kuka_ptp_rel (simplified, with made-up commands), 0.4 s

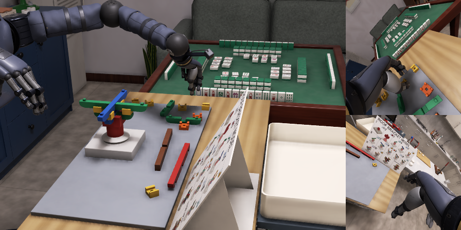R joints 92 77 -51 123 87 -98 43, 424 -334 329, 0 0 -100, 100 0 0, 96, tips 15 -12 123, 21 106 124, 4 106 125, -13 107 122, -28 104 102. L joints 97 38 -108 70 64 -96 115, 640 386 108, 0 4 -100, -12 -99 -4, 24, tips 15 -27 125, 23 -66 125, 6 -67 125, -10 -40 66, -21 -39 59. Torso joints 610. Camera 1033 -1199 743, -26 87 -41, 96 28 -2

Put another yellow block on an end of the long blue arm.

R: PTP_REL {A1 -0.07, A2 0.21, A3 0.03, A4 0.19, A5 0.06, A6 0.13, A7 0.03}
L: PTP_REL {A1 -6.70, A2 -6.81, A3 1.01, A4 -22.47, A5 0.89, A6 3.17, A7 -2.33}
